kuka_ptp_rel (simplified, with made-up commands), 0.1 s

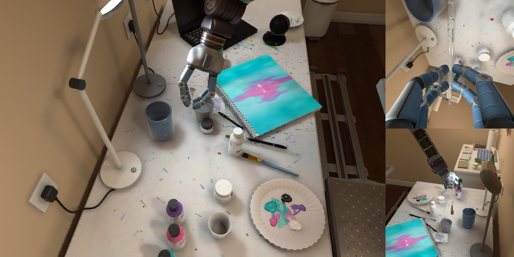R joints 10 41 104 60 42 116, 826 38 277, 26 54 -80, -95 0 -31, 4, tips 18 -8 147, 18 12 147, -18 10 146, -18 -9 145. Torso joints 528. Base. Camera 724 528 833, 12 -58 -81, -99 -16 -3

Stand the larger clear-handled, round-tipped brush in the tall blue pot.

PTP_REL {A1 0.54, A2 0.93, A3 -1.57, A4 2.99, A5 2.12, A6 0.54}
GRIP(0.0)
